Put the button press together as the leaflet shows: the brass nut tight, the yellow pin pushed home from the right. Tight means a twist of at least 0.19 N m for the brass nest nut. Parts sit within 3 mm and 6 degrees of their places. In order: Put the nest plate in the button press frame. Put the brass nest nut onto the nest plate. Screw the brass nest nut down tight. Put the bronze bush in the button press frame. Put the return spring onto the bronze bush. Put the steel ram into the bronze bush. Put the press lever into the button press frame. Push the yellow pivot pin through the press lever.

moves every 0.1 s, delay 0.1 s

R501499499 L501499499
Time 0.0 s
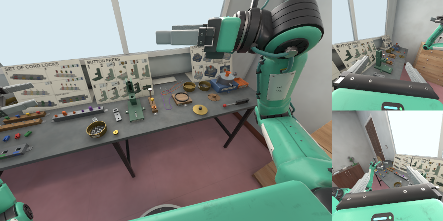C544 R499517327404507526527510596110e603587332 L381564339576506565565507424110e375631253

B500500504
B500500516
B500500532
B500500547
B500500559
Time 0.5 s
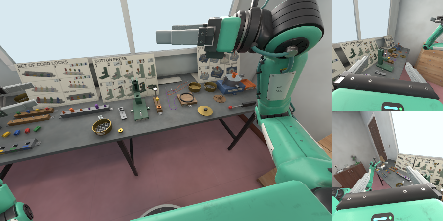C544 R499517327404507526527510596110e603587332 L381564339576507565565507424110e375631253

B500500568
B500500572
B500500573
B500500570
B500500563
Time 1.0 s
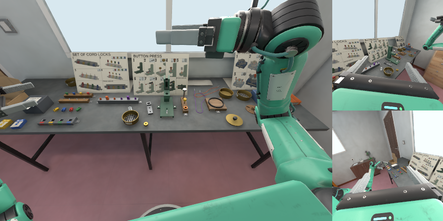C544 R499517327404507526527510596110e606587329 L381564339576506565565507424110e376631257

B500500550
B500500536
B500500520
hold
hold
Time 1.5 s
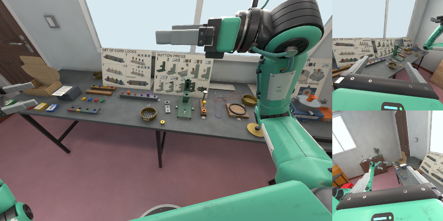C544 R499517327404507526527510596110e604587332 L381564339576506565565507424110e376631254

hold
hold
hold
R501508508499503498496
R501518518499506495489
R501529528498510491500
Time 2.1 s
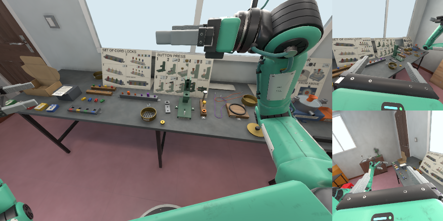C544 R499518328404508528528510595106e604587332 L381564339576506565565507424110e375631253

R501536534496513489492
R501541536495514489500
R502544537495514489492
R502545536495514489500
R503545536494515489493
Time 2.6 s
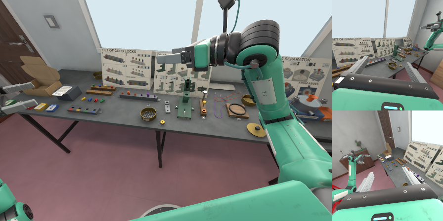C544 R499537345415527546550509586083e608590329 L381564339576507565565507424110e375631253

R503545535493515489500
R503545533492514489493
R503546533492514490500
R503545533492515491494
R503545532491515491500
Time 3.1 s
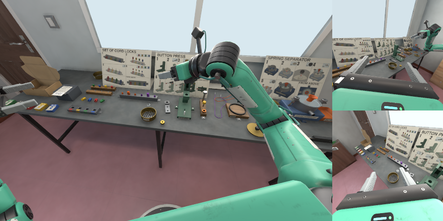C544 R499563366439550561573507568063e605594328 L381564339576507565565507424110e375631253

R503545532491514491495
R503545531490514492500
R504545530490514492500
R504546530490515493500
R504546529490515493500
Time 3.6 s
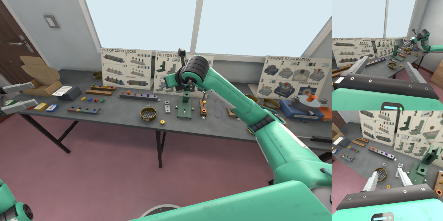C544 R500588383464569563589505546058e597598330 L381564339576507565565507424110e375631253

R503546528489514494500
R503545528489514495497
R504546527489514495497
R503546526489514496500
R502546524489513497500
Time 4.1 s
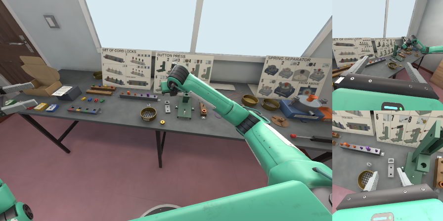C544 R501613398487583554598501521055e586602332 L381564339576507565565507424110e375631253

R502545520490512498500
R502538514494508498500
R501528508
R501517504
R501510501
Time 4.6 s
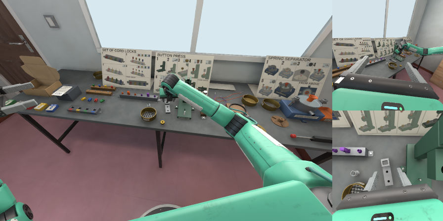C544 R502633406498590544600499506055e579606332 L381564339576506565565507424110e375631253

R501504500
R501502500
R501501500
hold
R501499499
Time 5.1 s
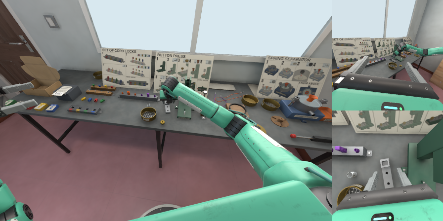C544 R502635406497589545600500507055e579607332 L381564339576506565565507424110e375631253

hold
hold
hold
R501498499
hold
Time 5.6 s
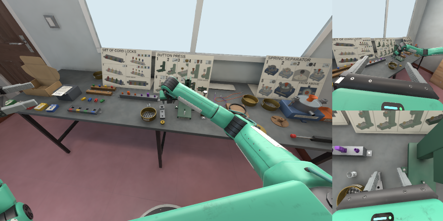C544 R502635406497589545600500507055e580607332 L381564339576506565565507424110e375631253

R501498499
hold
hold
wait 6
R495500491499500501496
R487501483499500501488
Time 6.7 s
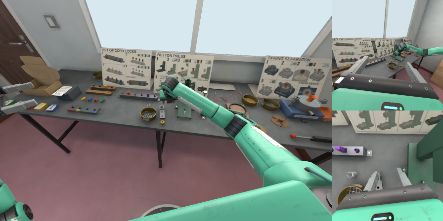C544 R502635406497589545600500507055e580607332 L381564339576506565565507424110e375631253

R480502476499500500500
R479502475499500500500
R483502479498500500500
R489502486499500500497e494499502
R495501492
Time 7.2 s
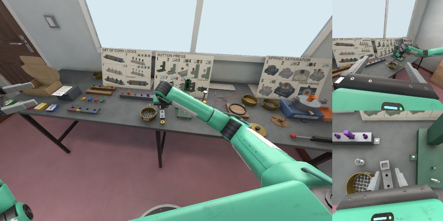C544 R492636395497591542600500507040e575609331 L381564339576506565565507424110e376631253

R498499496
hold
hold
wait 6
R501506499
R501513498499500500500
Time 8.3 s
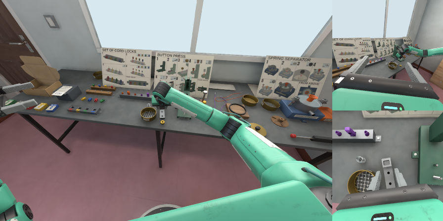C544 R491636394497590543600500507040e575609331 L381564339576506565565507424110e375630253

R502516498
R501516498
R501514498
R501511498
R501506499
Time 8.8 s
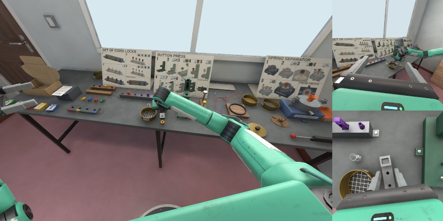C544 R491644393497591542600500507040e575612329 L381564339576506565565507424110e375630253

R501504499
hold
hold
R501499499500500500460
hold
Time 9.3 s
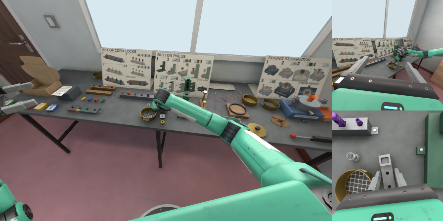C544 R491646393497591542600500507040e575612329 L381564339576506565565507424110e375630253

hold
hold
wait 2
R501487499
R502474499
R508463497500501500500
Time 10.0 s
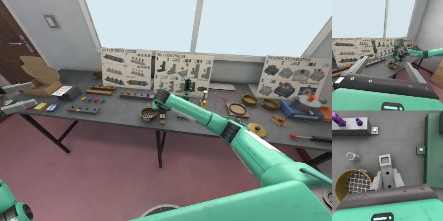C544 R491643393497591542600500507031e575611330 L381564339576506565565507424110e375630253

R516460493500503500500e514480508
R530464488501505500500e529478505
R542472483500507500500e541477501
R550478480500508500500e547480496
R552481479500508500500e545485491
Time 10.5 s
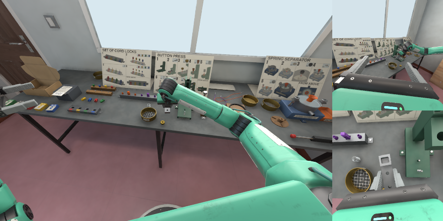C544 R505626388500591542600500499031e592600331 L381565339576506565565507424110e375631253

R552485479500508500500
R549491482499508500500
R537502493499506500500
R521512504500503500500
R509513508
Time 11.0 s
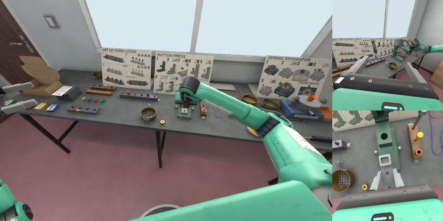C544 R527623382505591542599500487031e608598325 L381564339576506565565507424110e375630254

R503509506
R501504503
R501502501
hold
hold
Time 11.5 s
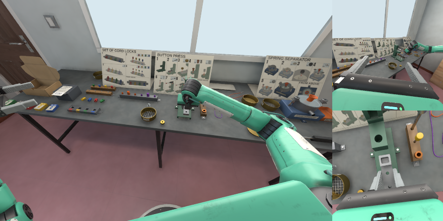C544 R528627384506591542599500486031e609599324 L381564339576506565565507424110e375630253

hold
R501502508500501500500
R501506517499501500500
R501509524
R501510525499500500500
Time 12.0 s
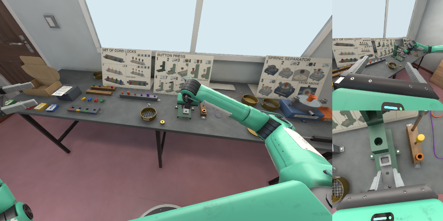C544 R529629389506591541599500486031e606599325 L381564339576507565565507424110e375630253

R501510519499500500500
R502509510
R502505504
R501502501
hold
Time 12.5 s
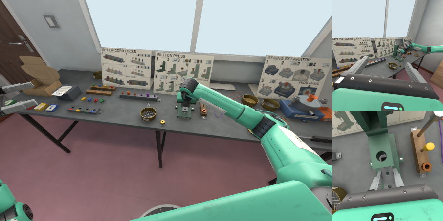C544 R529634396506592540599500486031e604600326 L381564339576506565565507424110e375630253

R500500499
hold
hold
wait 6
R501501499
R500503499501500500500
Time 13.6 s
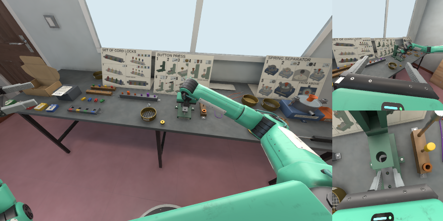C544 R529634396506592540599500486031e604600326 L381564339576506565565507424110e375630253

R500504499
R500504499
R501505499
R501505499
R501504499
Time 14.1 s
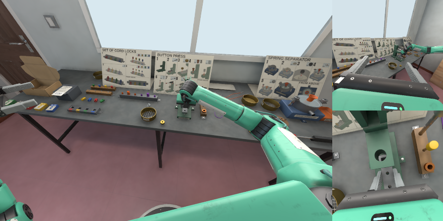C544 R529637396506591540599500486031e604601325 L381564339576506565565507424110e375630253

R501504499
R501505499
R500505500
R500505500
R501505499
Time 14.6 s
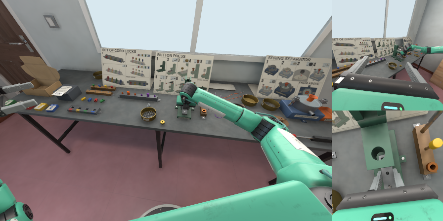C544 R529640396506591540599500486031e604603325 L381564339576506565565507424110e375630253

R501504498
R501503499
hold
hold
hold
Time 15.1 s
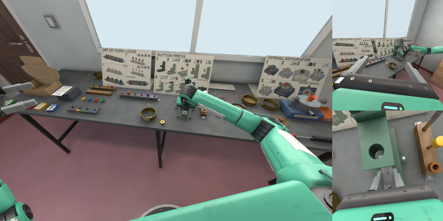C544 R529642397506591541599500486031e604603324 L381564339576506565565507424110e375630253

R500501499500500500519
hold
hold
hold
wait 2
R500497496
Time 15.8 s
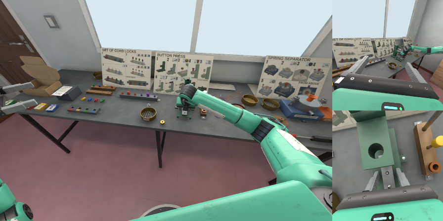C544 R529642396506591541599500486050e604603324 L381564339576506565565507424110e375630254

R499488490
R498477483
R496468476500499500500
R489469473500497500500
R478476474500492500500
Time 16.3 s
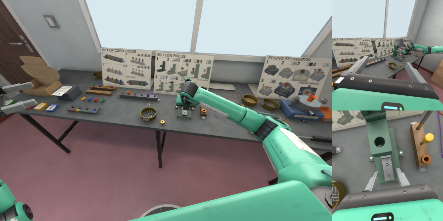C544 R527631387505591541599500487050e606601325 L381564339576506565565507424110e375630253

R466485476499486500500
R460492478499483500500
R457498479500481500500
R457502479500481500500
R458506480500482500500
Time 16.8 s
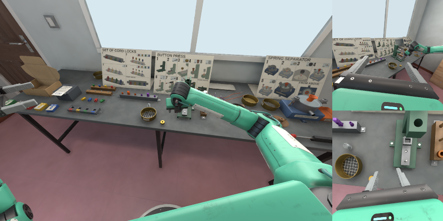C544 R506627376493591541599499517050e597601329 L381564339576506565565507424110e375630253

R459511481500482500500
R467517486500485501500
R482522493500492501500
R494520499
R500515501
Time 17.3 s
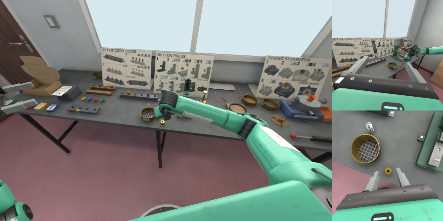C544 R493635370485591539593500536050e590605330 L381564339576506565565507424110e375630253

R501508501500500500500
R501504501
hold
hold
R501499499
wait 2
R501507499
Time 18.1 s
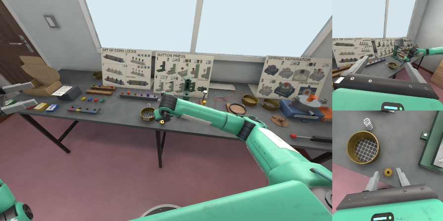C544 R492639371485591539593500536050e590607329 L381564339576506565565507424110e375630253

R501514498
R501516499
R500511500500499501500
R500506501
R501503500
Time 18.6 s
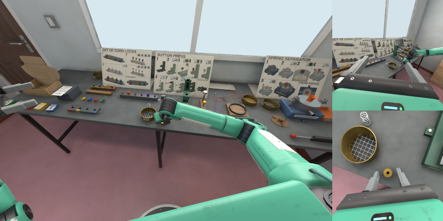C544 R492644371485591538593500537050e590609327 L381564339576506565565507424110e375630253

hold
hold
R501499500500500500460
R501499500500500500460
R501499500500500500460
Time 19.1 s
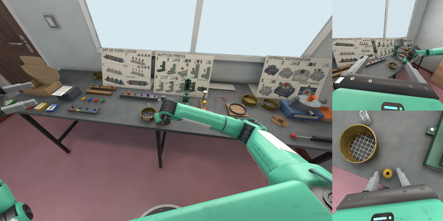C544 R492645371484591538593500537039e591609327 L381564339576506565565507424110e375630253

R501499499501500500472
hold
hold
hold
R501487499
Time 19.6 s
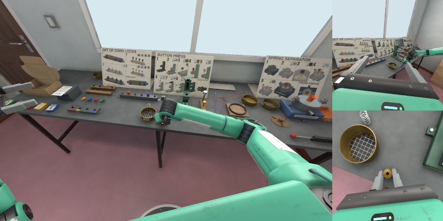C544 R492645371484591539593500537026e591609327 L381564339576506565565507424110e375630253

R502474500
R508464502
R518463504
R533469509
R545477513499500500500
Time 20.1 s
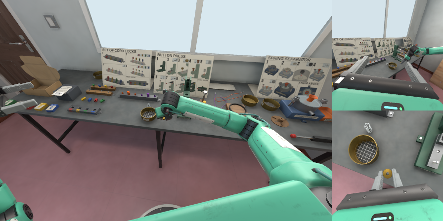C544 R497631372484591539593500537026e596602329 L381564339576506565565507424110e375630253

R552484515
R552488515
R549497517
R543505519
R527512517
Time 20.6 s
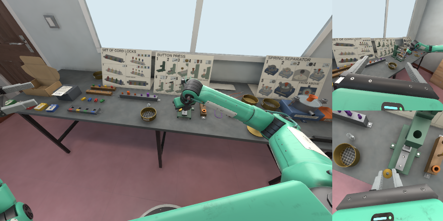C544 R522626381485591538593500537026e615596321 L381564339576506565565507424110e375630253

R512514513
R503510508
R501505504
R500501500
hold
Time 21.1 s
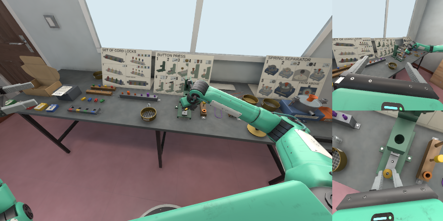C544 R527632387485591538593500537026e616597320 L381564339576506565565507424110e375630253

hold
hold
hold
hold
R500499499
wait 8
R500500500
R500502500
R501504501
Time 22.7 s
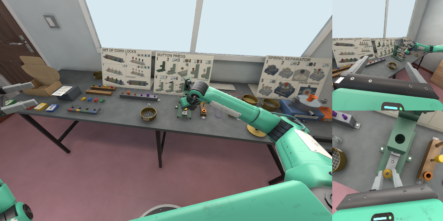C544 R527632387485591538593500537026e616597320 L381564339576507565565507424110e375630253

R501505501
R501505501
R501504500
R501504499
R501504499
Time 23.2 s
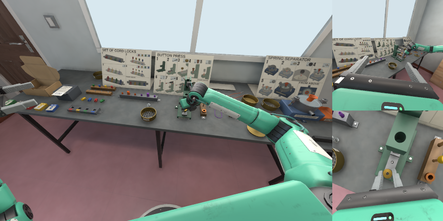C544 R527635387485591538593500537026e615598319 L381564339576507565565507424110e375630253

R500505499
R500505499
R500505499
R500504500
R500499499
